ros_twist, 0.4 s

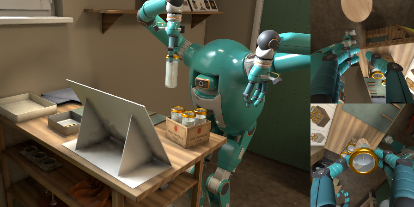R 423 34 341, 1 0 -100, -77 -64 -1, 46, tips 0 -30 145, 12 32 146, -12 34 147. L 320 370 216, -7 -16 -98, 99 -9 -6, 12, tips 0 16 146, 12 -14 146, -12 -14 146. Base. Camera 1279 912 546, -63 -71 -32, -76 65 4

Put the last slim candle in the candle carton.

right_twist: {linear: {x: -0.099, y: 0.173, z: -0.107}, angular: {x: 0.00, y: 0.00, z: 0.00}}
right_gripper: {position: 0.031}
right_thumb: {thumb_x: 0.000, thumb_y: 0.000, thumb_z: 0.000}
right_index: {index_x: 0.000, index_y: 0.000, index_z: 0.000}
right_middle: {middle_x: 0.000, middle_y: 0.000, middle_z: 0.000}
left_twist: {linear: {x: 0.000, y: 0.000, z: 0.000}, angular: {x: 0.00, y: 0.00, z: 0.00}}
left_gripper: {position: 0.012}
left_thumb: {thumb_x: 0.000, thumb_y: 0.000, thumb_z: 0.000}
left_index: {index_x: 0.000, index_y: 0.000, index_z: 0.000}
left_middle: {middle_x: 0.000, middle_y: 0.000, middle_z: 0.000}
cmd_vel: {linear: {x: 0.000, y: 0.000}, angular: {z: 0.000}}
